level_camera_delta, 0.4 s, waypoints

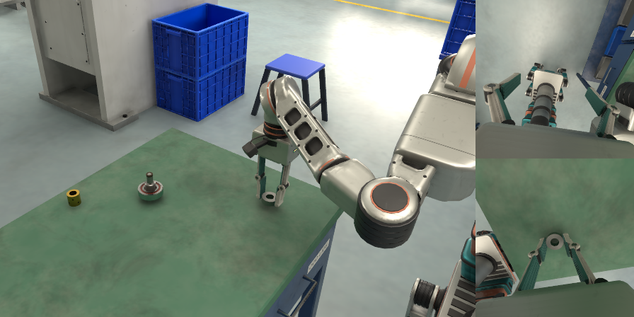R 110 682 868, -1 100 0, -83 0 56, 39. L 499 415 398, 0 100 0, -83 0 56, 144. Camera 718, 3 56 83, 100 -5 0

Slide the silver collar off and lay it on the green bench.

R504514500500500499527 L500500500
